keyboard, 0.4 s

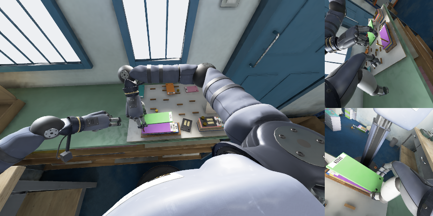R -88 473 265, 18 98 1, 5 0 -100, 52, tips 15 12 124, 24 79 125, 7 79 125, -10 43 56, -22 42 51. L -260 489 238, -5 92 39, -95 8 -30, 72, tips 15 -3 124, 24 -90 125, 6 -90 126, -10 -40 66, -21 -39 60. Base. Head -23 55. Camera 598, 0 82 58, 100 0 0

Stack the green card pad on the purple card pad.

R> a8 f11 s12 k1 q2 l1 x15
